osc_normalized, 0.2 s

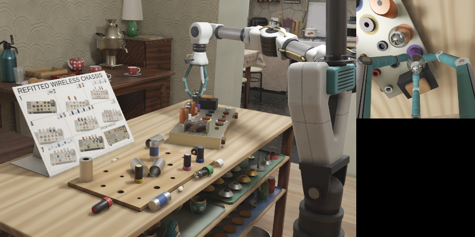R 767 -346 121, 1 1 -100, 87 -50 0, 31, tips 0 -21 198, 18 12 198, -19 13 198. Base. Camera -417 1094 548, 64 -71 -28, -74 -67 3

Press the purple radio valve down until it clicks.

[0.000, -0.006, 0.046, 0.000, 0.000, 0.000, 0.82, 0.000, 0.000, 0.000, 0.000, 0.000, 0.000, 0.000, 0.000, 0.000, 0.000, 0.000, 0.000]
